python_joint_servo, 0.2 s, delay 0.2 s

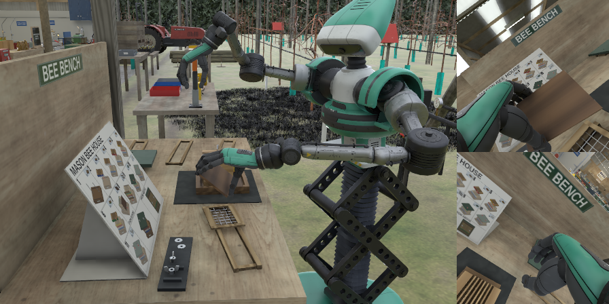R joints 104 18 -62 73 54 -104 55, 606 -79 347, -1 0 -100, 98 -22 -1, 32, tips 15 24 125, 21 71 126, 4 70 125, -13 71 122, -27 72 110. L joints 54 67 -52 98 81 -18 -5, 628 260 137, 51 -29 -81, -73 36 -58, 92, tips 15 8 124, 21 -99 125, 4 -98 125, -13 -98 122, -28 -95 107. Torso joints 263. Base. Camera 912 1262 547, -29 -91 -30, -95 30 0
right.servo_j([1.814, 0.319, -1.078, 1.273, 0.934, -1.811, 0.958])
right.gripper.move(0.032)
right.move_thumb(0.015, 0.024, 0.125)
right.move_index(0.021, 0.071, 0.126)
right.move_middle(0.004, 0.070, 0.125)
right.move_ring(-0.013, 0.071, 0.122)
right.move_little(-0.027, 0.072, 0.110)
left.servo_j([0.936, 1.173, -0.907, 1.713, 1.417, -0.308, -0.089])
left.gripper.move(0.092)
left.move_thumb(0.015, 0.008, 0.124)
left.move_index(0.021, -0.099, 0.125)
left.move_middle(0.004, -0.098, 0.125)
left.move_ring(-0.013, -0.098, 0.122)
left.move_little(-0.028, -0.095, 0.107)
torso.move(0.263)
base.move(0.000, 0.000, 0.000)

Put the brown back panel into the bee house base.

right.servo_j([1.929, 0.094, -1.191, 1.065, 0.961, -1.804, 1.094])
right.gripper.move(0.033)
right.move_index(0.021, 0.070, 0.126)
right.move_ring(-0.013, 0.071, 0.121)
right.move_little(-0.027, 0.073, 0.110)
left.servo_j([0.443, 0.888, -0.387, 1.899, 0.639, -0.191, 0.343])
left.gripper.move(0.077)
left.move_thumb(0.015, -0.009, 0.128)
left.move_index(0.021, -0.089, 0.127)
left.move_middle(0.004, -0.094, 0.125)
left.move_ring(-0.013, -0.096, 0.122)
